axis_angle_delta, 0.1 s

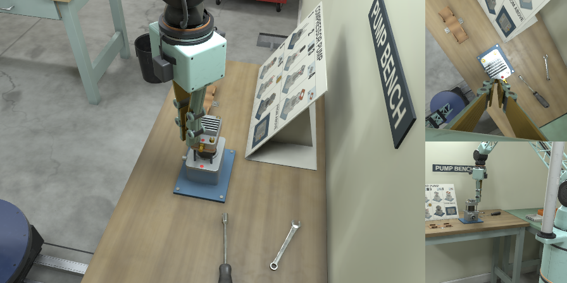R 885 127 186, 0 -1 -100, 76 -65 0, 9. Base. Camera 1027 -374 725, -12 67 -74, 98 20 2

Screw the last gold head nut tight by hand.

position: 0.0 0.0 0.1; rotation: 0.30 0.28 0.91 0.5; gripper: 0.7
base: 0.0 0.0 0.0
